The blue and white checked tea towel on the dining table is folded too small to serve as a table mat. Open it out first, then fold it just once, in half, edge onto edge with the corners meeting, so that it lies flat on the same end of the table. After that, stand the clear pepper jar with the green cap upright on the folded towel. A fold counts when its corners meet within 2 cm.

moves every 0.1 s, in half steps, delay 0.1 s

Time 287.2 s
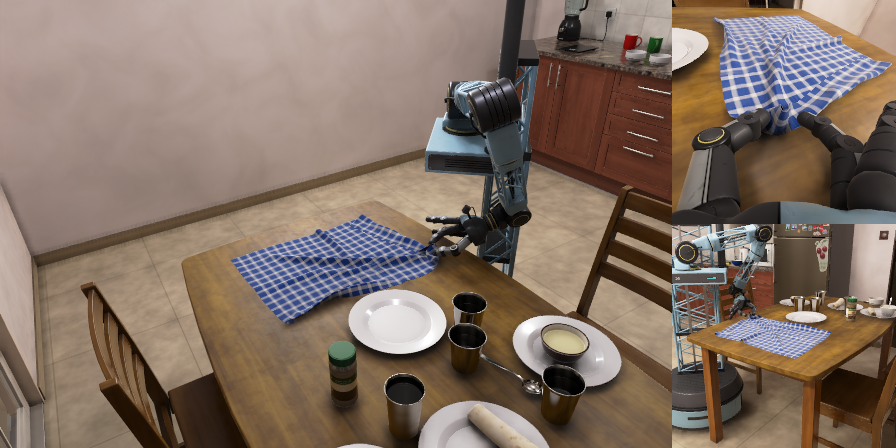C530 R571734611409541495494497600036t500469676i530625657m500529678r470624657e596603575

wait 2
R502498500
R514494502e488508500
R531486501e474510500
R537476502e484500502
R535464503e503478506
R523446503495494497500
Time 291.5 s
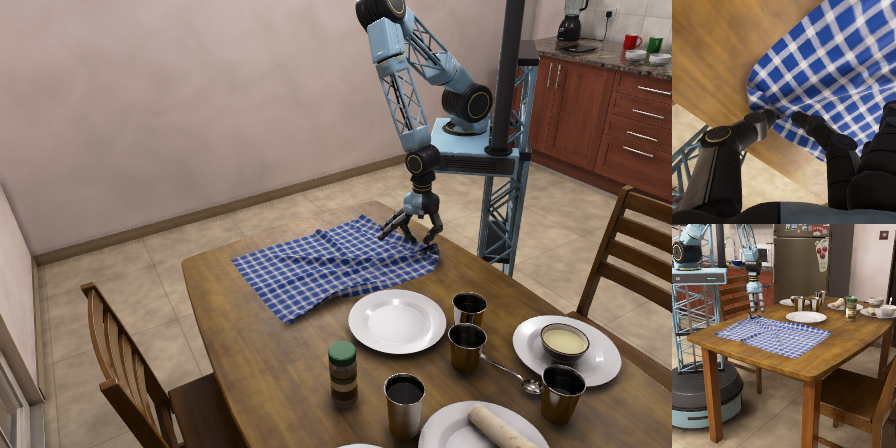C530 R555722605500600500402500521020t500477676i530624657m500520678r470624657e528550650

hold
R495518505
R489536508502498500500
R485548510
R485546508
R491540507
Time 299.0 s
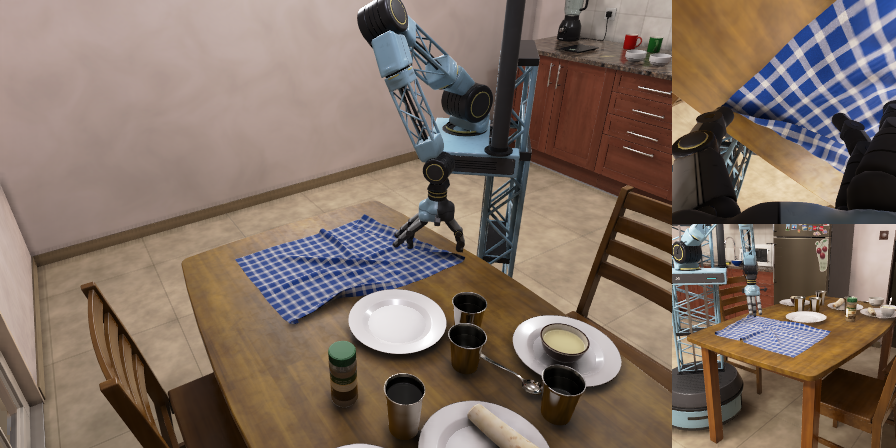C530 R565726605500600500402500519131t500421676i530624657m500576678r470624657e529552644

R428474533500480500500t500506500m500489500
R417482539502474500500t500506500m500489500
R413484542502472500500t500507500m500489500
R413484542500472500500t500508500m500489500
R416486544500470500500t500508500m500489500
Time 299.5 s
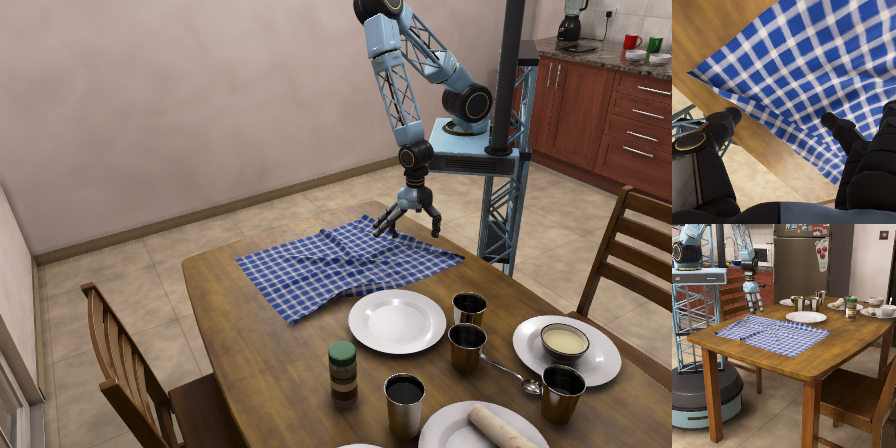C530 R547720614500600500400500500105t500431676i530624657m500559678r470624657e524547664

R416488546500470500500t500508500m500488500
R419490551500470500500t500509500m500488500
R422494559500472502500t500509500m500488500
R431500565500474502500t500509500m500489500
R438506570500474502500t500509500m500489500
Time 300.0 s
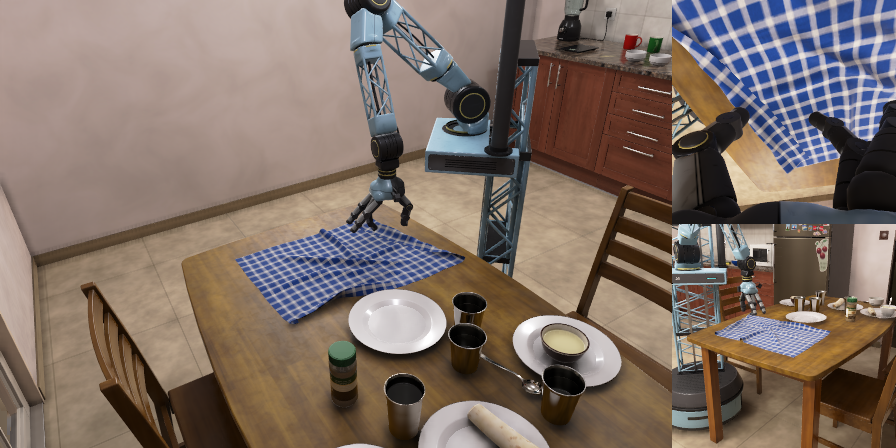C530 R526718627500600499403500475076t500442676i530624657m500542678r470624657e518548687

R441508576502474500500t500509500m500488500
R441510578502476500500t500510500m500488500
R443510578500476500500t500511500m500488500
R443510578500476502500t500512500m500494500e499508569
R445510577500474502500t500512500m500494500e502508566
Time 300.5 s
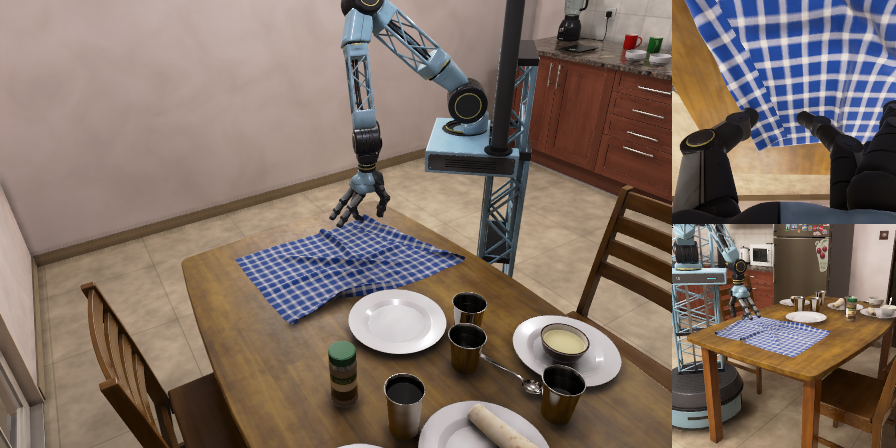C530 R512720647501600499411501454046t500456676i530624657m500525678r470624657e516550707

R449510573500476502500t500512500
R457508561500480500500t500512500
R467504546502486500500t500512499
R481502523t500503499i500499501m500496499
R493500507500498502500t500506497i500495504m500489496r500495504
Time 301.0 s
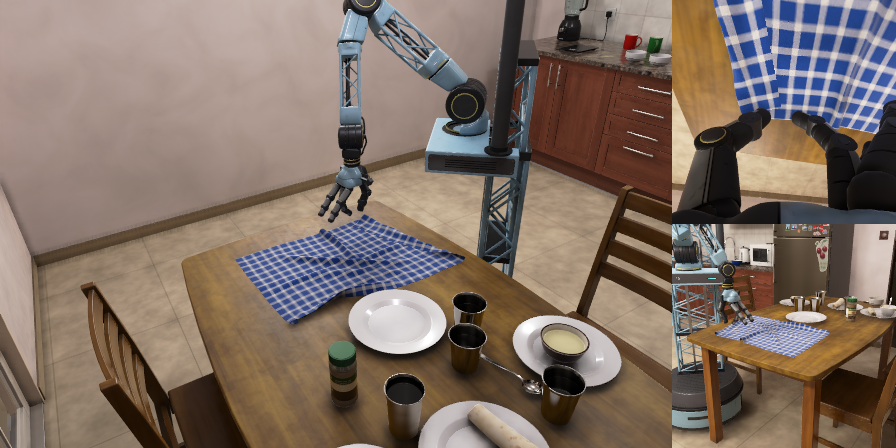C530 R501722662501600500421501439025t500473676i530624657m500520678r470624657e516553720

Rt500503500i500501500m500501500r500501500
Rt500502500i500501499m500499500r500501500
Rt500505499i500497503m500495498r500497503
R501510496500498500500t500501501i500501499m500504501r500501499
R505528491502496500500t500501501
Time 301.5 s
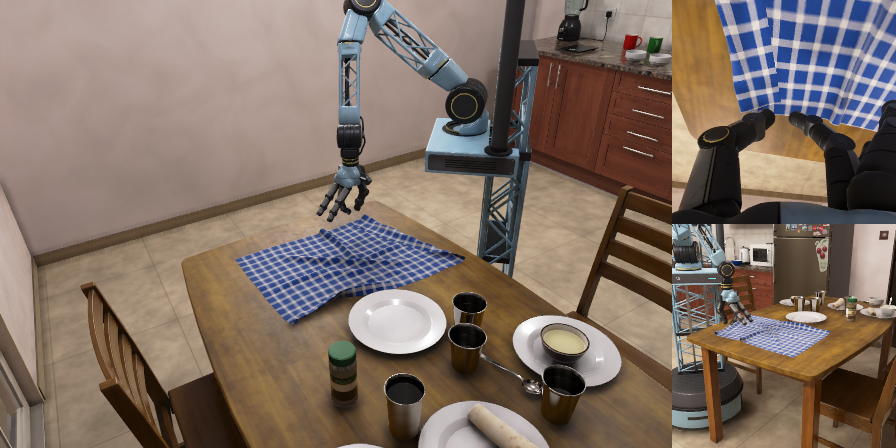C530 R501722662500600500421500439013t500477675i530622659m500514676r470622659e516553720

R504544487502494500500
R504550487502492500500r500505496
R503546491500494500500m500501500
R503538495r500503498
R502532498
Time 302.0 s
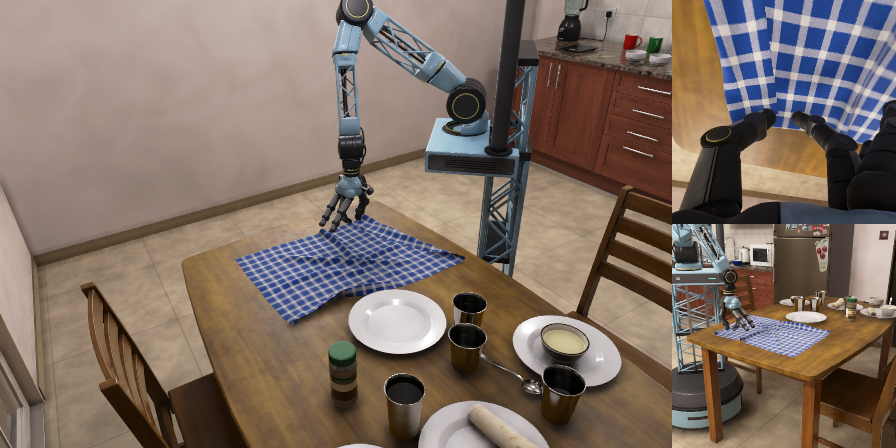C530 R502733660501600501424501435020t500477676i530624657m500521678r470625657e507562714

R502528500
R500520500
R500510500
hold
hold
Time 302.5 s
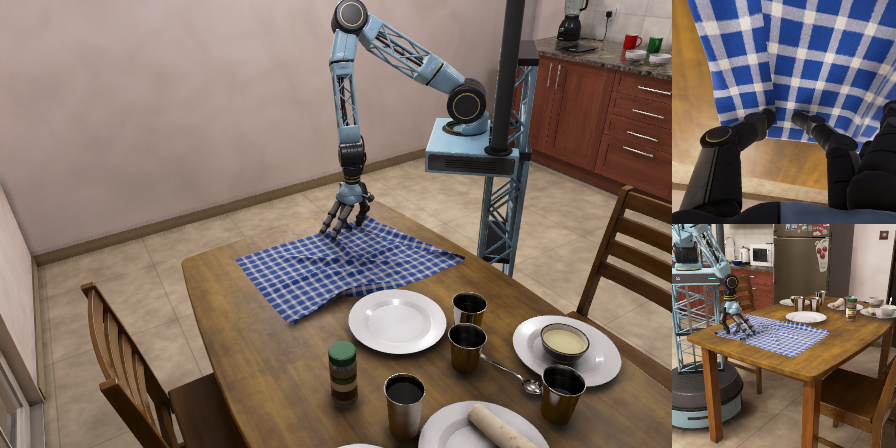C530 R502738660501600501424501435020t500477676i530624657m500521678r470624658e505565713

hold
R500502500t500498500m500502500
R502504502498498500500t500494500m500505500
R503504504t500489500m500509500
R505502505t500484500m500513500
R507502505t500479500m500517500
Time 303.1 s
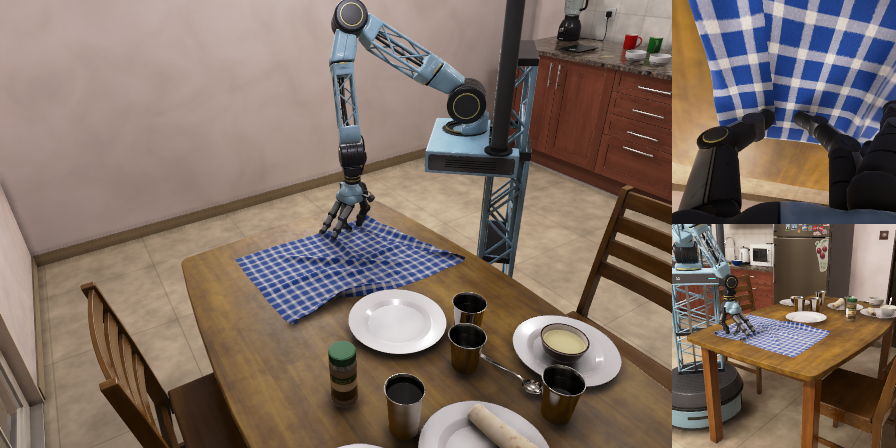C530 R502738660501600500424500434032t500471675i530624657m500527677r470624658e505565713

R507502505t500477500m500519500
R507502507t500476499m500517500
R505502505t500477498m500519500
R505502505t500479498m500520500
R505502503t500488500m500521500
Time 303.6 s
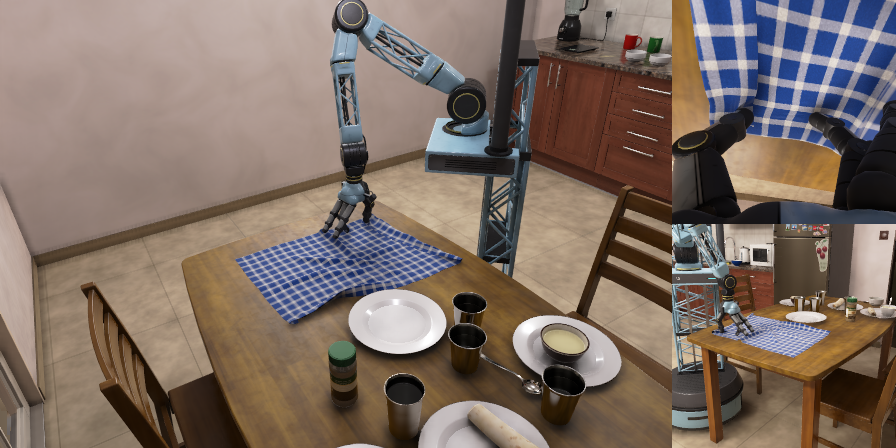C530 R504738661500600500424500435087t500440674i530624657m500551677r470624658e505565714

R505502505t500497502m500520499
R505502505t500500502m500519498
R505502505t500497502m500517498
R505502505t500492501m500508500
R507502505t500487501m500500502
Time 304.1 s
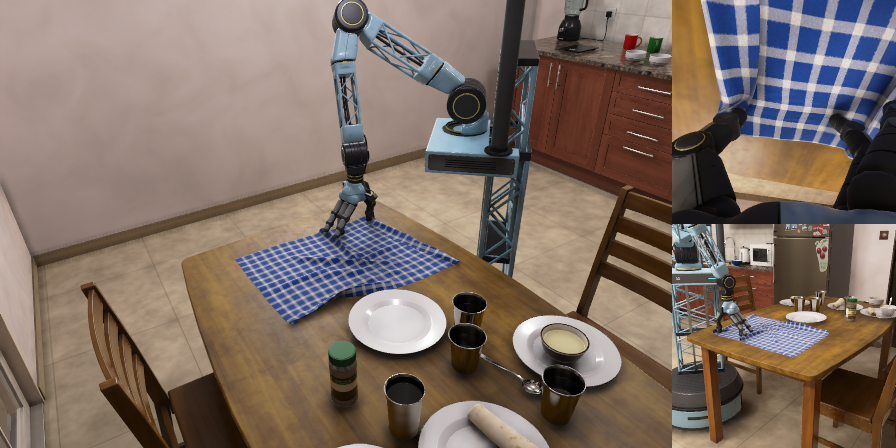C530 R505738662501600500424501435119t500434676i530624657m500577676r470624658e505565714

R507502505500500502500t500483499m500499502
R507502505t500480498m500502502
R505502505t500481497m500506501
R505504505t500484497m500511500
R505504505t500492499m500515499
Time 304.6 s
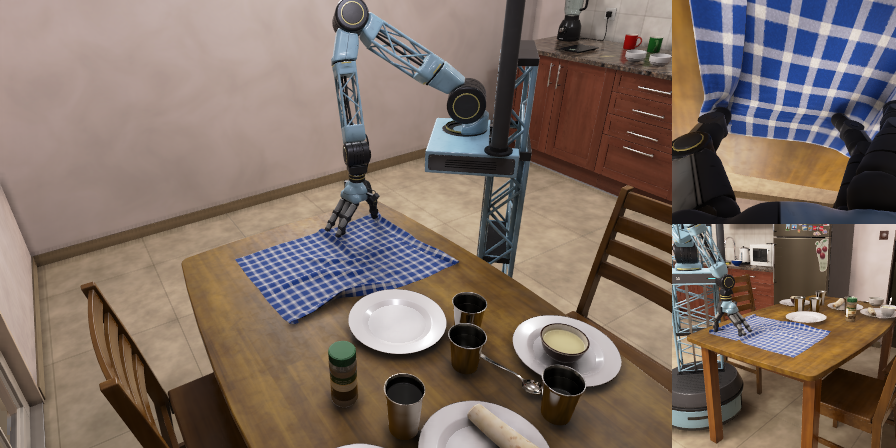C530 R506738664500600500424500435147t500410674i530624657m500581678r470624658e505565714

R505502503t500498502m500515498
R505502505t500503504m500511498
R507502505t500505504m500503500
R507502505t500506503m500496501
R505504505t500506503m500494502
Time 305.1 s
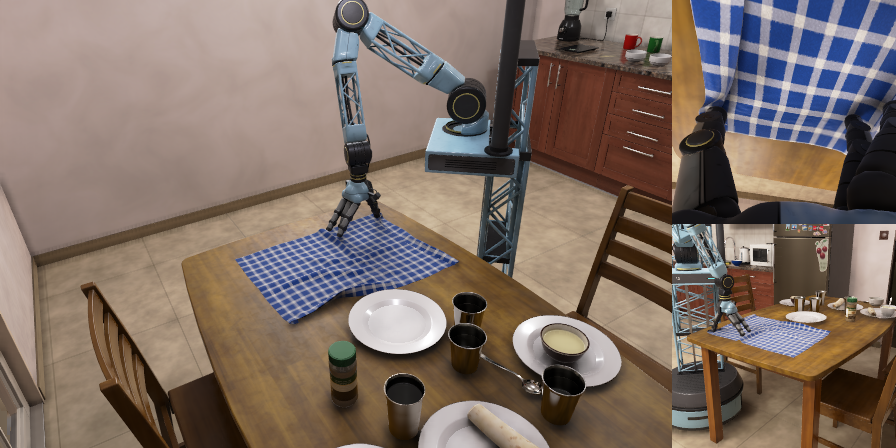C530 R508738665501600501424501434152t500410677i530624657m500595677r470624658e506564714

R505504505
R505504505m500497501
R505506505
R505506507t500501500m500497501
R505506507t500500499
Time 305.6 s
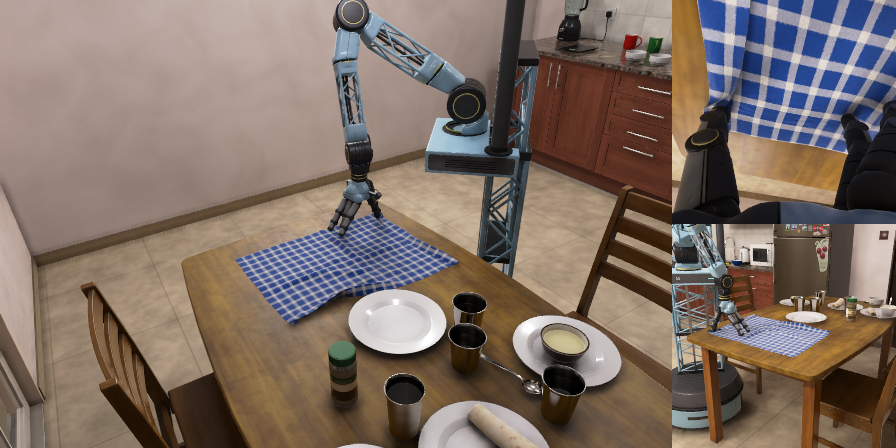C530 R509738665501600502425502434152t500413678i530624657m500592677r470624658e506564714

R505506507t500499499m500497501
R505506507t500498499
R505504507
R505504507m500496501
R505504507m500496502
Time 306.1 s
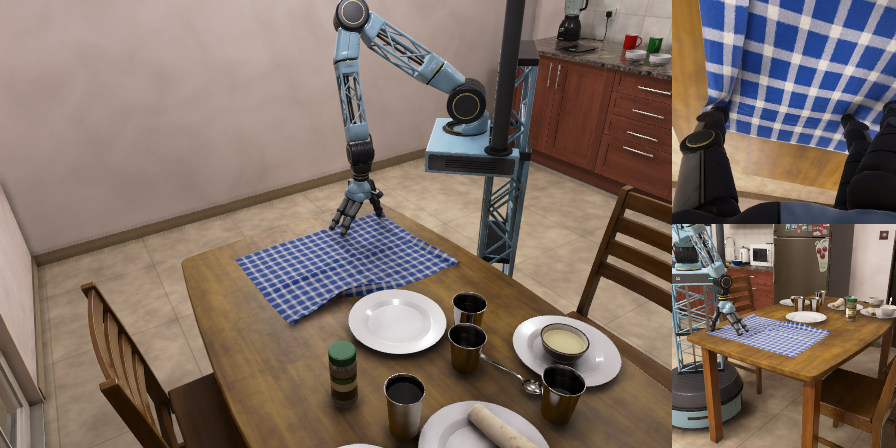C530 R510738667501600501424501435152t500411677i530624657m500591678r470624658e506564715

R505504507t500500501
R505504507t500501501
R505504507
R505504507
R505504507t500501500
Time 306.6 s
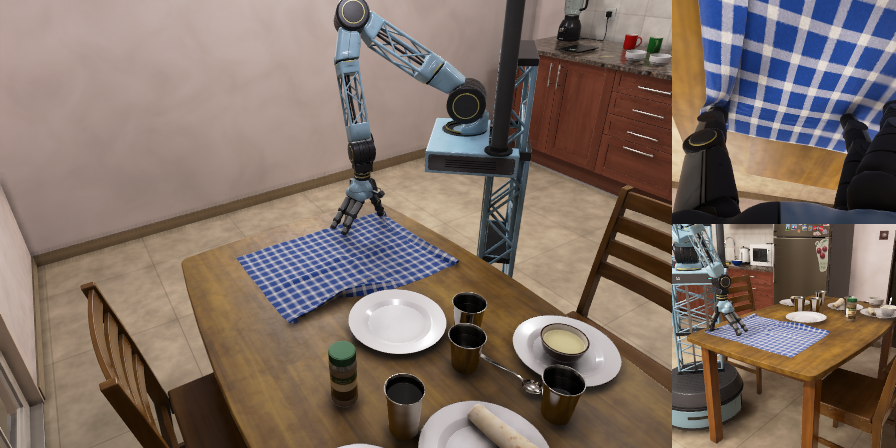C530 R512738668501600501424501435152t500410677i530624657m500591678r470624658e507564716

R505506505m500496501
R505506505
R507504507t500499500
R507504507m500496502
R505504507
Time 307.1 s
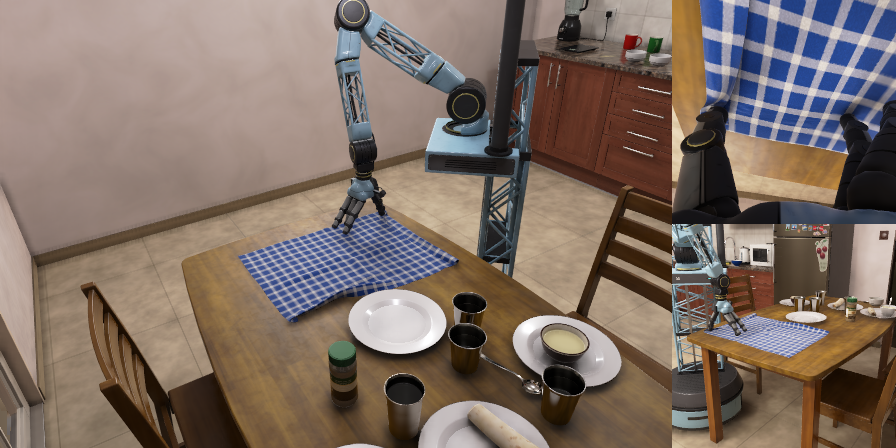C530 R513738669501600501424501435152t500409677i530624657m500590678r470624658e507564717

R505504505t500501501
R505504505
R505504507
R505504507t500501500
R505506507
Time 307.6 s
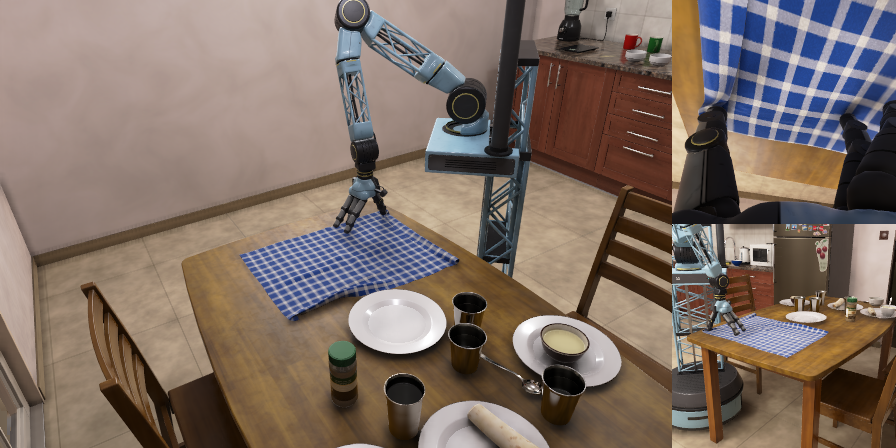C530 R514738670501600501424501435152t500409677i530624657m500590678r470624658e507563718

R505506505
R505504505
Rt500500499
hold
Rt500499500
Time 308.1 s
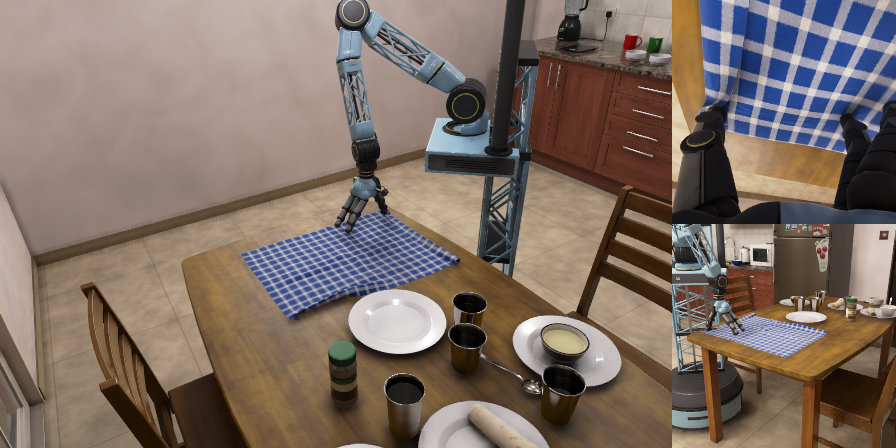C530 R515738671500600501424501435152t500408676i530624657m500591678r470624658e507564719

hold
Rt500500501
Rt500502501
R500504502
Rm500497501e497502496
Re500492474
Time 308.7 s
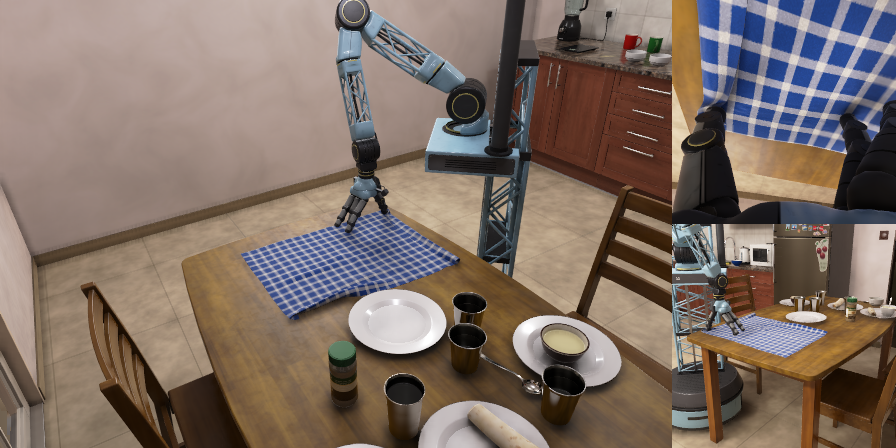C530 R515738671500600501424501435152t500407676i530624657m500591678r470624658e507563718

Re501484457
Re502484451
Re505486453
Re505488453
Re505490457
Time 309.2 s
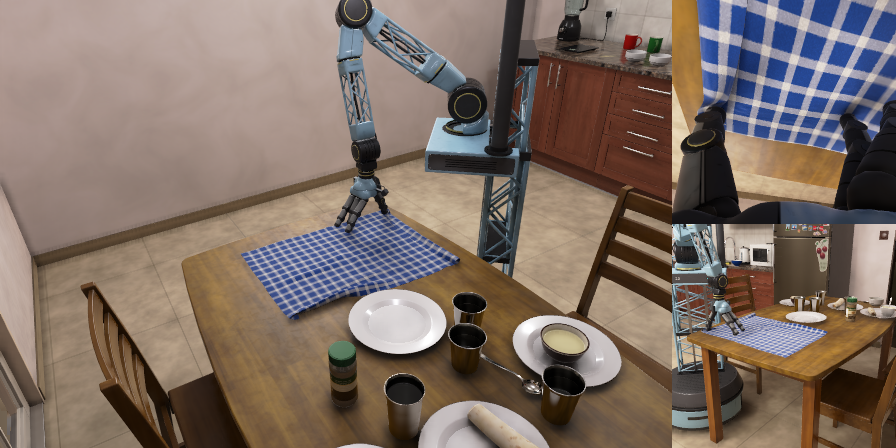C530 R515738671500600501424501435152t500407676i530624657m500590678r470624658e509558705

Rt500502501e504492461
R500504500e504494463
Re501496467
Rm500497501e502498471
Re501500478
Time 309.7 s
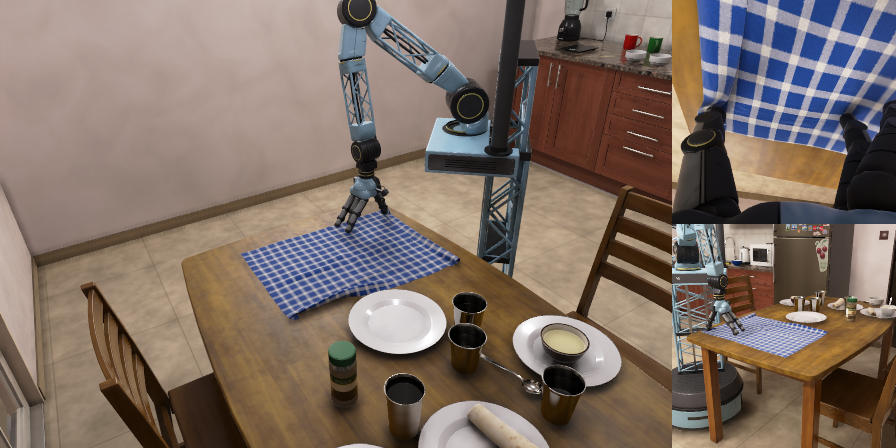C530 R515738671500600501424501435152t500407676i530624657m500590678r470624658e511555693

Re501500480
Rt500503501e500502484
Re500502488
Re498502490
R502504500e499502492
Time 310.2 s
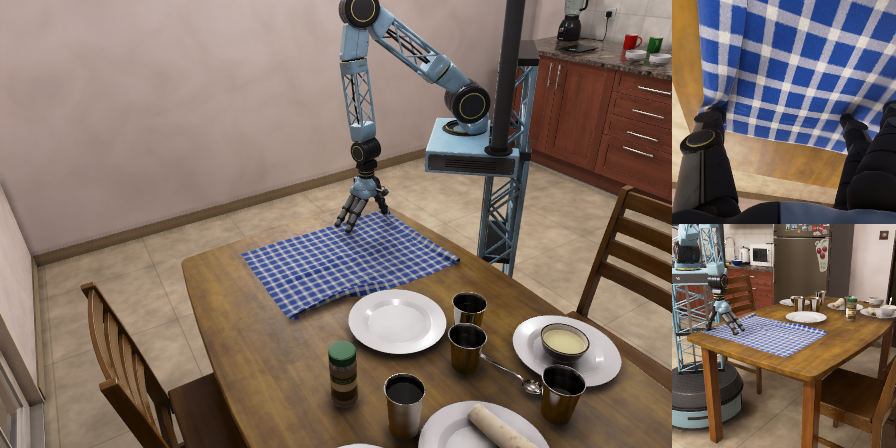C530 R515738671500600501424501435152t500407676i530624657m500590678r470624658e513554685

Re497504494
R500504500498500500500
Rt500503502e495504497
hold
Rt500504502e497504494
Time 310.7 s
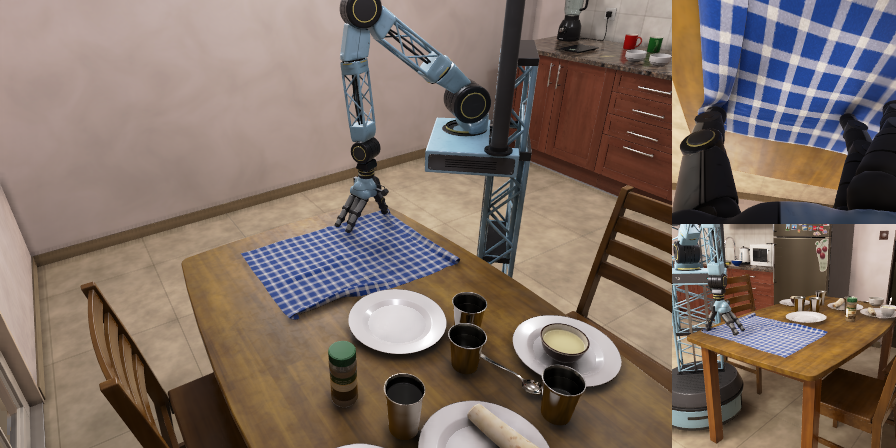C530 R515738671501600500425501434152t500408676i530624657m500590678r470624658e514553680

R502502500m500498501
R502484500
R497464496t500503501
R487452484t500501500m500501500
R475454469500496500500t500497499m500502499
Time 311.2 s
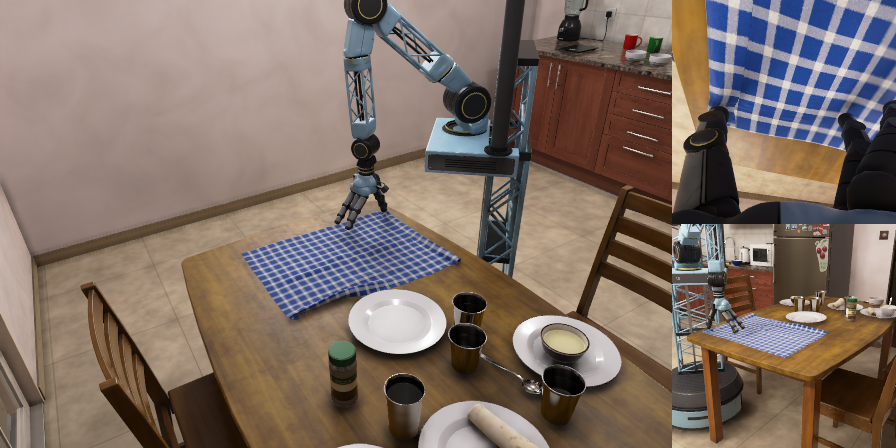C530 R514732670500600500424500435152t500411678i530624657m500588679r470624658e520547675

R458468452500486502500
R448480439502476502500t500497499
R440488428502470502500e534504410
R432488417502464502500e531510416
R428488414501462504500e527512425
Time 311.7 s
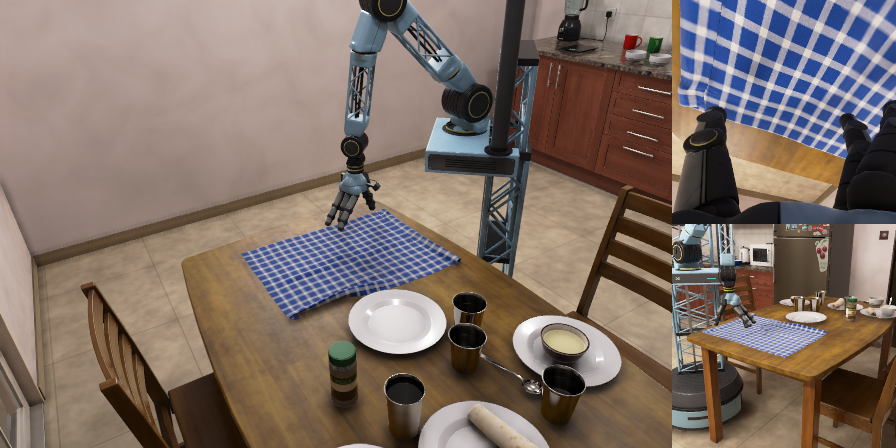C530 R501727654499600501439500420152t500408676i530624657m500590678r470624658e531545654

R428488416501460504500e522516434
R428488414501460504500
R428488414501462504500
R426490416501462506500
R426494416501462506500
